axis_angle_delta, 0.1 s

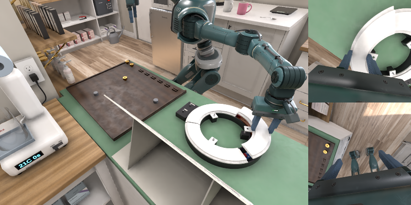R 416 -28 233, 0 0 -100, 0 -100 0, 110. L -180 755 68, 0 2 -100, 99 -17 -1, 44. Base. Camera 130 1200 559, 11 -75 -65, -99 -11 -5

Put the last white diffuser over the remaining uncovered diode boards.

right position: 0.0 0.0 0.0
left position: 0.2 -0.2 -0.5; rotation: 0.31 -0.87 -0.39 0.1; gripper: 3.4
base: 0.0 0.0 0.0
